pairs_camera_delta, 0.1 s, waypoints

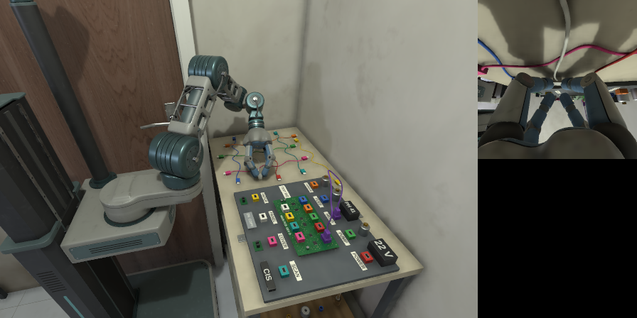R 75 47 871, 6 98 -21, 70 -19 -69, 22, tips 0 -22 157, 22 0 156, 0 19 155, -20 0 156. Base. Camera 562, -5 -83 -56

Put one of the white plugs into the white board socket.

position x=-1 y=-11 z=-7 rotation rx=+0.3 ry=-0.4 rz=+0.3 grip=-1 thumb thumb_x=+0 thumb_y=+1 thumb_z=-1 index index_x=-1 index_y=+0 index_z=-1 middle middle_x=+0 middle_y=+0 middle_z=+0 ring ring_x=+0 ring_y=+0 ring_z=+0 | base forward=+0 left=+0 turn_left=+0.0
